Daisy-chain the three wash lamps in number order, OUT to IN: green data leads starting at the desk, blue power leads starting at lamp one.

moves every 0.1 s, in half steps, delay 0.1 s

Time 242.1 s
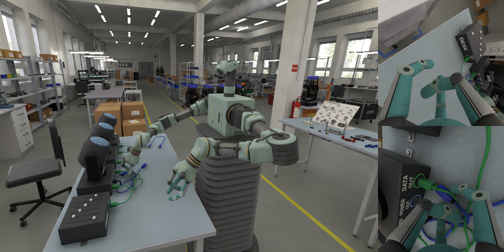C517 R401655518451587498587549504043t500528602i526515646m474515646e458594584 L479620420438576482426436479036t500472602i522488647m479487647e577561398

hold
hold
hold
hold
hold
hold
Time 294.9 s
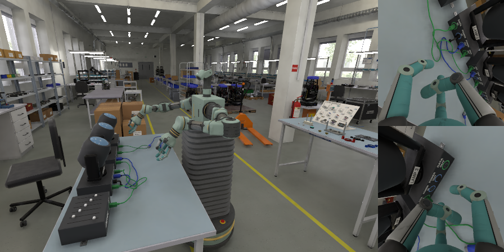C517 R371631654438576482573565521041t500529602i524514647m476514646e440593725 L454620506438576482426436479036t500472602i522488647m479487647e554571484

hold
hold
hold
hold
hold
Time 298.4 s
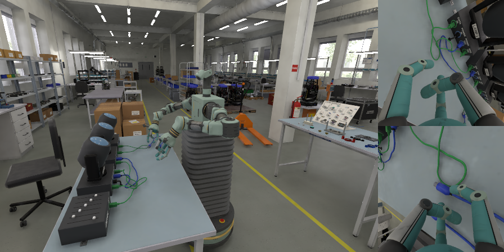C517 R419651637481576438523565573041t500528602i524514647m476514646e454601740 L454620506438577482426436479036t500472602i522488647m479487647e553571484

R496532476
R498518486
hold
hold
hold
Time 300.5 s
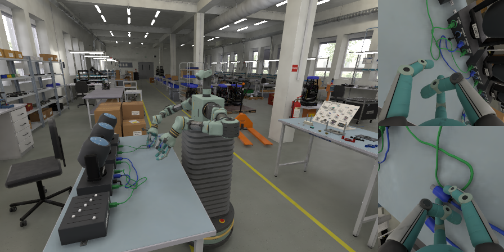C517 R418656634480576439523565573026t500528602i516505652m483505652e453604737 L454620506438576482426436479036t500472602i522488647m479487647e553571484

R499460498500502500500
R492434479500514500500
R481424455500528500500
R469436426500544500500
R459454403500556500500
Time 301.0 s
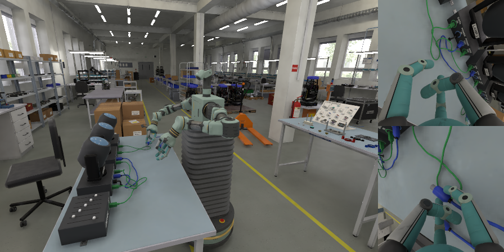C517 R416646629473577442532564570026t500529602i516505652m483505652e447602731 L454620507438576482426436479036t500472602i522488647m479487647e553571484

R453474390498564501500
R452486387498568501500
R452496387498570501500
R454500386499570502500e463534319
R454504386499568502500
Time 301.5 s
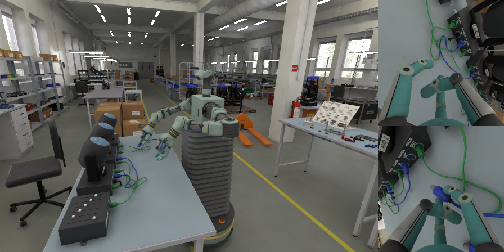C517 R404644604449577461561564546026t500529602i516505652m483505652e435608700 L454620506438577482426436479036t500472602i522488647m479487647e553571484

R452508387499568502500
R448514386499568502500
R445520389499566502500
R438524401499556502500
R433528421498544501500
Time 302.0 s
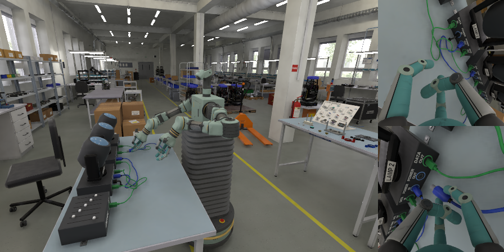C517 R392648582436576487574565516026t500528602i516505652m483505652e435610663 L454620506438577482426436479036t500472602i522488647m479487647e553571484

R438526449500528500500
R451520474
R471512491
R485504500498500501500
R497500503
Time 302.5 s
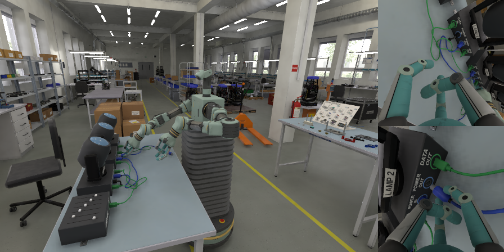C517 R384651577435576493575565509026t500529602i516505652m483505652e438608650 L454620506438576482426436479036t500472602i522488647m479487647e553571484

hold
hold
R495498504
R488496503501500502500
R486496502
R487496499
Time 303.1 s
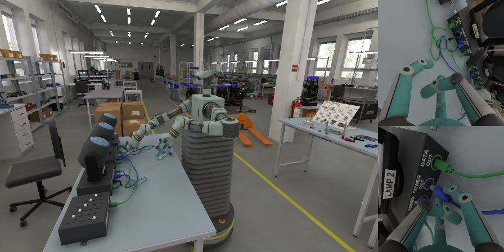C517 R382651577435575492575566509026t500529602i516505652m483505652e438608650 L454620506438576482426436479036t500472602i522488647m479487647e553571484

R489496499
R491496498
R492494500
R490494501
R490494501
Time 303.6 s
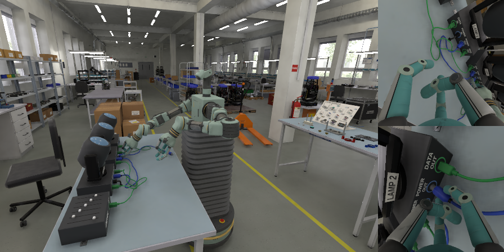C517 R380651577434575492575566509026t500529602i516505652m483505652e438607649 L454620506438576482426436479036t500472602i522488647m479487647e553571484

R488494501
R485494500500502500500
R484496500
R486496502
hold
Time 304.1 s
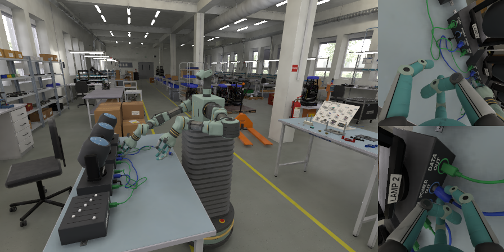C517 R378651576435576493575565509027t500528602i517508652m484509652e438605647 L454620506438576482427435479036t500472602i522488647m479487647e553571484

hold
hold
R493498506
R495498505498500501500
hold
R495498505496500501500
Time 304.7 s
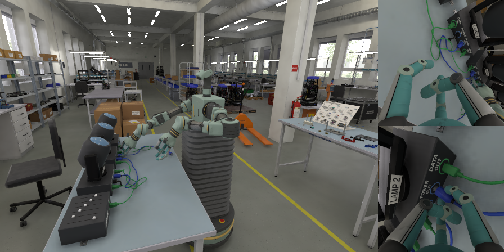C517 R378650576435576492575565509028t500529602i517508652m484510652e438605648 L454620506438576482426436479036t500472602i522488647m479487647e553571484

R493498506
R491498505
R488496503
R486496502
hold
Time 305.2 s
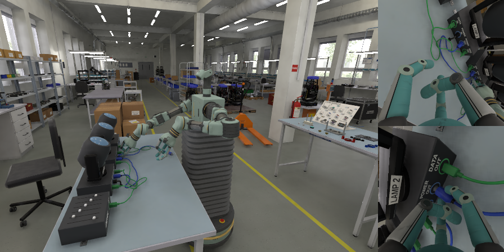C517 R377650576435576491575565508028t500529602i517507652m484509652e438605648 L454620506438576482427436479036t500472602i522488647m479487647e553571484

hold
hold
R493498504
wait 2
Ri509506498m489506498
Ri510508498
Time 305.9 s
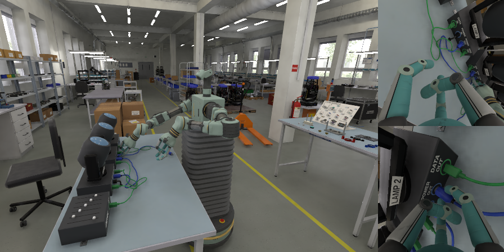C517 R376650576435576491575566508031t500529602i519509651m482512651e438605648 L454620506438576482427436479036t500472602i522488647m479487647e553571484

Ri510508498m488505498
Ri508505498m491504498
Ri501501498m498500498
Ri498498499m499499498
Ri496498500m502497499
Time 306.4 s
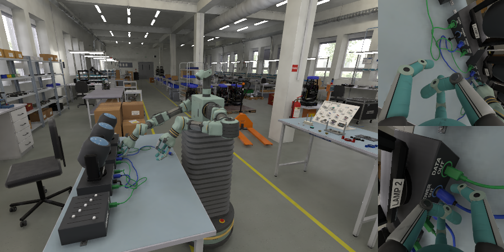C517 R376650576435575491575566508043t500529602i526515649m475515648e437605648 L454620506438576482426436479036t500472602i522488647m479487647e553571484

Rm503498500
Ri498499500m502499501
Rm501500501
Ri501500499m500501500
Ri501501498m499501499
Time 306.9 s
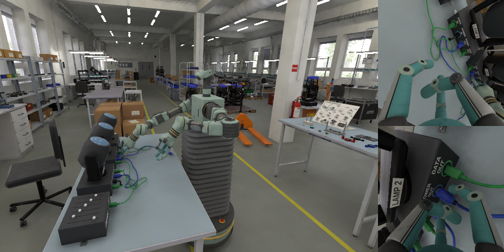C517 R376651576435575491575566508039t500528602i523513649m477513648e438605648 L454620506438576482426436479036t500472602i522488647m479487647e553571484

hold
hold
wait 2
R502496506
Rm500500499
hold
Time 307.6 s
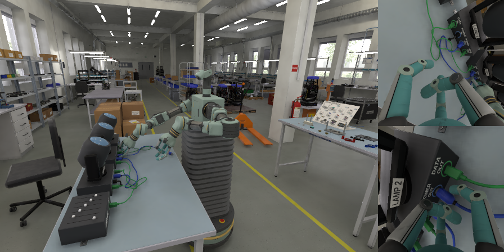C517 R376650576435575491575566508040t500528602i524514647m476514647e437605648 L454620506438576482426436479036t500472602i522488647m479487647e553571484

R503496503
hold
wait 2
R509498504499494498500
R516502506501488498500
R523504508501484498500
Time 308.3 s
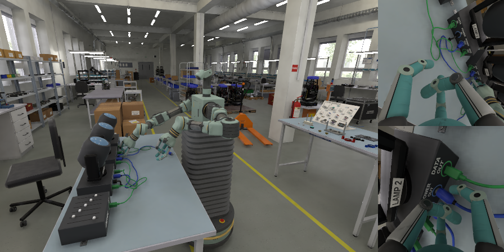C517 R377651576436576490575565510040t500528602i524514647m476514646e437605649 L454620506438576482426436479036t500472602i522488647m479487647e553571484

R525506510502482499500
R528506511502482499500
R526506512502482499500
R521504507501486498500
R512500505
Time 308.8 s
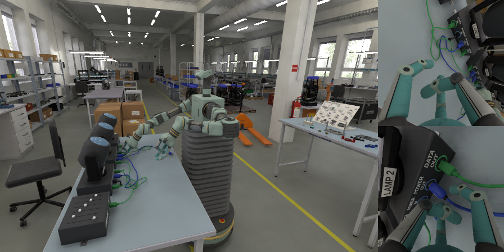C517 R382652577438577483574564520040t500529602i524514647m476514646e436608656 L454620506438576482426436479036t500472602i522488647m479487647e553571484

hold
hold
hold
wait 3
R499496502
hold
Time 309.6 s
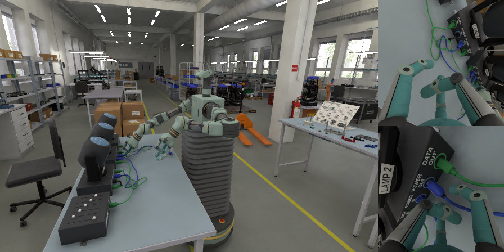C517 R382653577439577482574564521040t500529602i524514647m476514646e436608656 L454620506438576482426436479036t500472602i522488647m479487647e553571484

hold
hold
hold
Ri487493500m512493501
Ri484491497m515491498
Ri483490496m516491497
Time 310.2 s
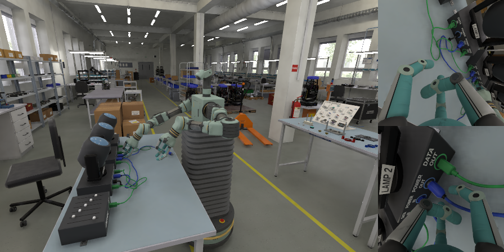C517 R382652577439577482574564521029t500529602i516510647m483510647e436607656 L454620506438576482426436479036t500472602i522488647m479487647e553571484

Ri484491494m516491494
Ri482490492m516491493
Ri481490490m518490491
Ri482491490m518492491
Ri482493490m518494491
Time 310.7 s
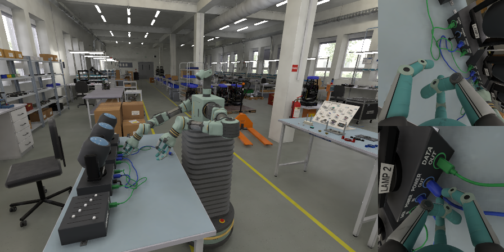C517 R383653577439577482574564521018t500528602i511503646m489503646e436608656 L454620506438576482427435479036t500472602i522488647m479487647e553571484

hold
hold
R492494502
R488494503
R484492502
R482490503
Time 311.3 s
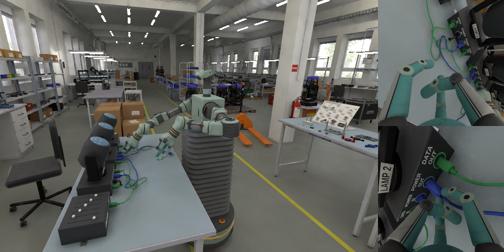C517 R382652577439577482575563521018t500529602i511504646m490503646e436607656 L454620506438576482427436479036t500472602i522488647m479487647e553571484

R478490502
R476490503
R474492503
R472492504
R472492504
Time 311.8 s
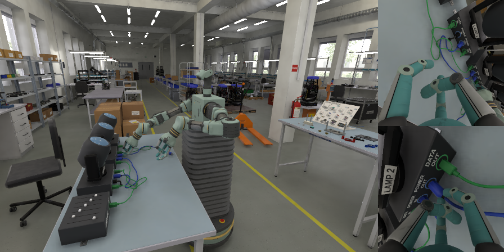C517 R381651577440578482575563521020t500529602i511507647m490507647e435606655 L454620506438576482427435479036t500472602i522488647m479487647e553571484

R470492504
R468492505
R466492505
hold
R468494505
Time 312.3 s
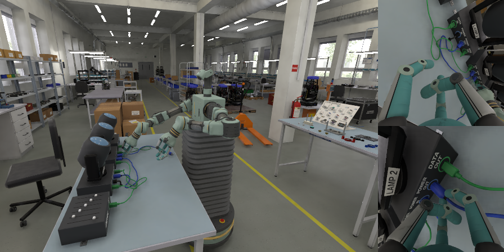C517 R380650577441578482575562522025t500529602i511512648m489512647e435605655 L455620506438576482427435479036t500472602i522488647m479487647e552571484

R470496504500502506500
hold
hold
hold
R479500506
R487504506
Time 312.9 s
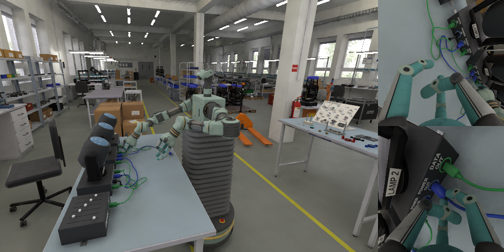C517 R380650577440578482575562522026t500529602i511513648m489513648e435605655 L454620506438576482427435479036t500472602i522488647m479487647e552571484

R495506505
R501508504
R499506504
hold
hold
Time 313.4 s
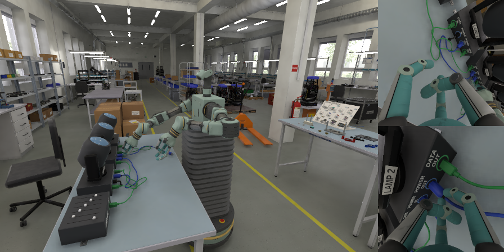C517 R381652577439577482574563521020t500529602i511506647m490507647e435607656 L454620506438576482426436479036t500472602i522488647m479487647e552571484

hold
R490498503
hold
Ri512507499m488507499
Ri511507498m489507498
hold
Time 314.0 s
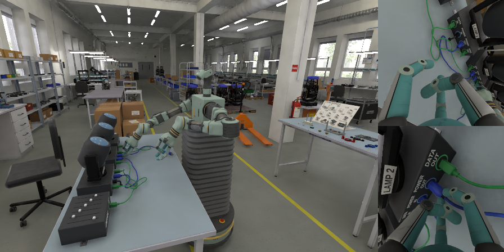C517 R380652577439577482574564521027t500529602i516509646m485510645e436607656 L454620506438576482426436479036t500472602i522488647m479487647e553571484

Ri514508500m486507499
Ri507504501m492504501
Ri503502502m496502502
Ri499499501m501499502
Ri498499501
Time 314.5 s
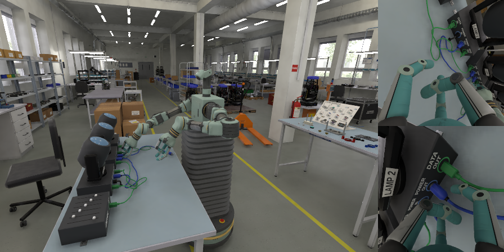C517 R380652577438577482574564521044t500529602i527515646m474515646e436607656 L454620506438576482427436479036t500472602i522488647m479487647e553571484

hold
hold
Ri499500500
hold
hold
hold
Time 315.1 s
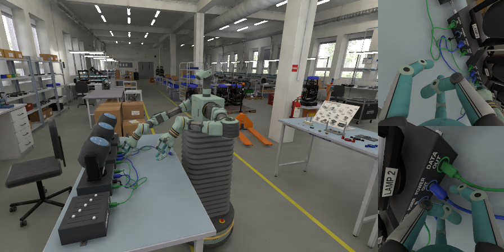C517 R380652577438577482574564521041t500529602i525514647m476514647e436607656 L454620506438576482426436479036t500472602i522488647m479487647e553571484

hold
R507502504
R514508505
R514508505
R509504504
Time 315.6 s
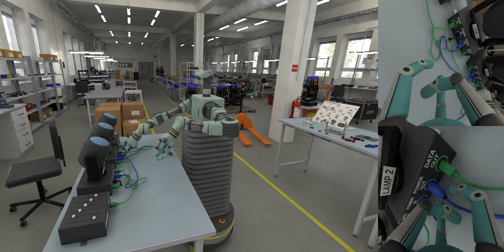C517 R381653577438577482574564521041t500529602i525514647m476514647e436608656 L454620506438576482426436479036t500472602i522488647m479487647e553571484

hold
hold
hold
hold
Ri489493502m512493501
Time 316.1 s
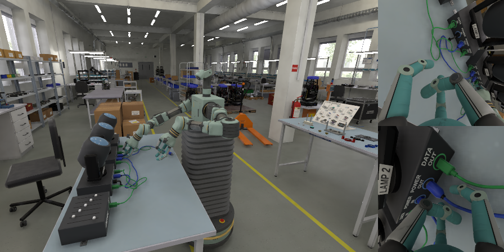C517 R382653577438577482574564521041t500528602i525514647m476514647e436608656 L454620506438576482426436479036t500472602i522488647m479487647e553571484

Ri480489493m519489493
Ri479488492m520488492
Ri478487487m521488488
Ri480489487m519489488
Ri478490484m521491486
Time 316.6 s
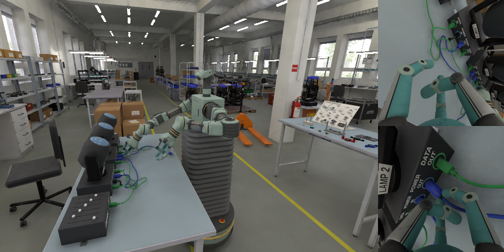C517 R382654577439577482574564521017t500529602i511503643m490503643e436608656 L454620506438576482426436479036t500472602i522488647m479487647e553571484

Rm520493487
Ri478494485m520495487
Rm520495488
hold
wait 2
R492494502
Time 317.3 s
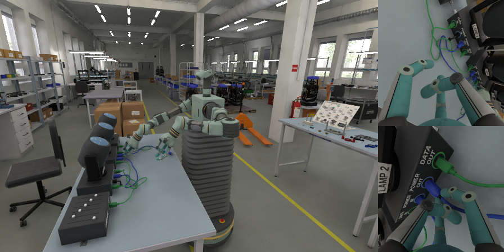C517 R382654577439577482574564521017t500529602i511502643m490501642e436608656 L454620506438576482426436479036t500472602i522488647m479487647e553571484

R490494501
R486494502
R482492501
R478490502
R474490503
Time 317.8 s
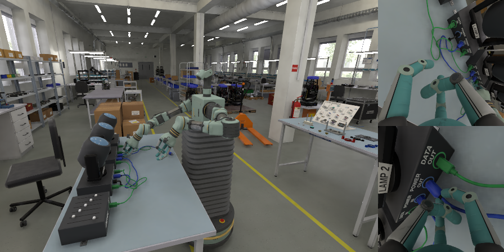C517 R382653577439577482574563521017t500528602i510504643m490504643e436608656 L454620506438576482427435479036t500472602i522488647m479487647e553571484

R472490504
R470490504
R468490505
R466490505
R464488506
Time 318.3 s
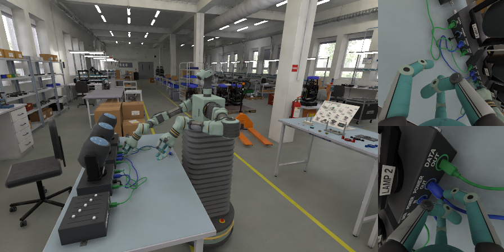C517 R380652577440578482575563522021t500529602i510509643m489509644e436606655 L454620506438576482427435479036t500472602i522488647m479487647e552571484

R464488506
R471488506
hold
hold
hold
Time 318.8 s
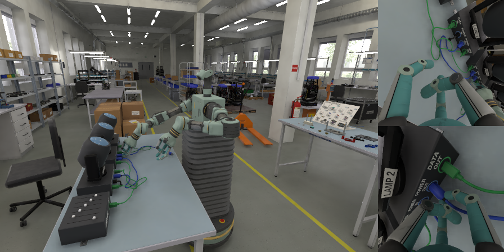C517 R379652577440578482575563522023t500529602i509511643m489511644e436606655 L454620506438576482427435479036t500472602i522488647m479487647e552571484

hold
Ri509505498m492504499
Ri511506498m489506498
Ri512505497m489505497
Ri513506498m487502496
Ri508505501m486502497
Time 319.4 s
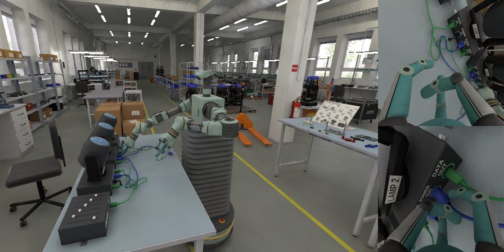C517 R375652577439577482574564521040t500529602i519517640m476519642e435605654 L453620506438577483426436479036t500472602i522488647m479487647e552571484

Ri506504503m488501499
Ri507503506m500500503
Ri505502505m507499503
Ri502498503m509497504
Ri500495502m507496503
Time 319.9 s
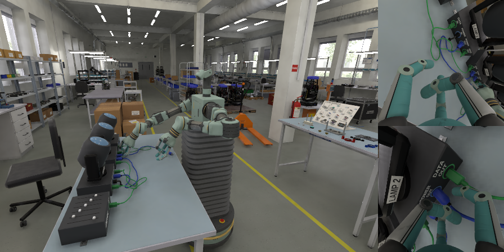C517 R376651577438577482574564521045t500529602i524519645m473518644e435605655 L454620506438576482427436479036t500472602i522488647m479487647e553571484

Ri500492501
Ri500490501
Ri501490500
Ri502493500m502499500
R507488504i503501499m503498499
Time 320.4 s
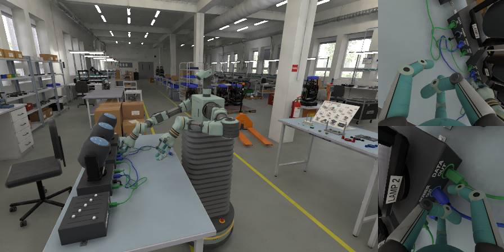C517 R376651577438577482574564521039t500529602i523510646m475516646e435605654 L454620506438576482426436479036t500472602i522488647m479487647e553571484

R519474509i504507499m503498499
R542456517500494500500i504513498m504498499
R574438527500482500500i501509499
R601438535501466498500i499501501m500499500
R615450541503448495500i499496502m498500501
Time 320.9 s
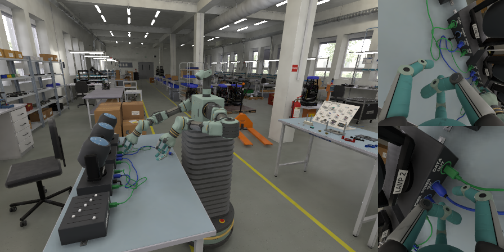C517 R387642581441577476571564529041t500528602i526519645m478514645e433604663 L454620506438576483426436479036t500472602i522488647m479487647e553571484

R620470544504436493500i499495502m497500501
R618484544506428492500
R616494543506426492500
R613498542507424494500
R611500540507424494500
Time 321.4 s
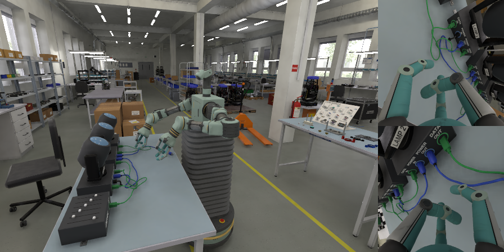C517 R408640588459580457554560559041t500529602i525515646m476514646e431604682 L454620506438576482426436479036t500472602i522488647m479487647e553571484

R611500540507424494500
R609502541507424496500i500499500e506500561
R609502541507426496500e507500550
R608502539508426498500e507500540
R608502537508426498500
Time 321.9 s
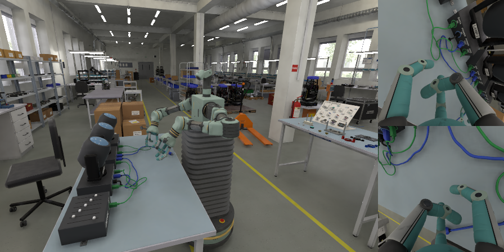C517 R431641595487584447519555581041t500529602i525514646m476514646e432603695 L454620506438577482426436479036t500472602i522488647m479487647e553571484

R608502537510426497500
R608504537510426499500
R605502535508428500500
R599504535509430502500
R583502531506442500500
